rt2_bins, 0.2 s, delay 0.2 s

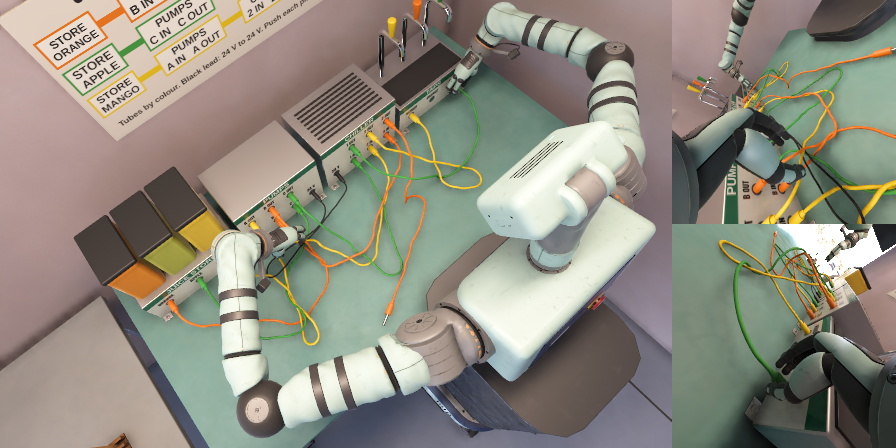R 546 -372 52, 12 1 -99, 1 100 1, 22, tips 12 21 105, 18 57 105, 3 56 105. L 453 296 146, 12 -1 -99, 2 100 -1, 39, tips 12 -13 104, 18 -65 105, 4 -65 105. Base. Camera 51 364 1104, 36 -18 -92, -64 -76 -10

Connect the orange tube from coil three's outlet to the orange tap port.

0 114 145 137 129 129 148 193 128 128 128 128 128 128 128 128 128 128 128 128 128 128 128 131 128 128 128 128 128 128 128 128 128 128 128 128
